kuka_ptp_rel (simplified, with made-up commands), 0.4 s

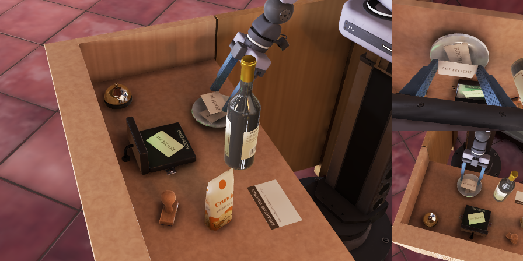R joints 19 35 128 -2 -13 1, 491 -142 810, 47 -15 -87, 30 95 0, 82. Torso joints 792. Camera 1130 620 1593, -43 -60 -67, -81 58 1

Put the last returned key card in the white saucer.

PTP_REL {A1 -0.19, A2 0.33, A3 -0.33, A4 0.48, A5 0.02, A6 -0.30}
GRIP(80.5)
